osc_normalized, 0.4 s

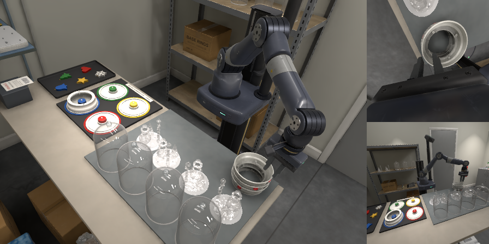R 420 448 129, 0 -12 -99, -5 -99 12, 25. Base. Camera 1031 569 763, -58 -49 -65, -69 72 8

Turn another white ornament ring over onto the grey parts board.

[-0.019, 0.066, -0.103, -0.007, 0.001, 0.055, 0.55, 0.000, 0.000, 0.000]
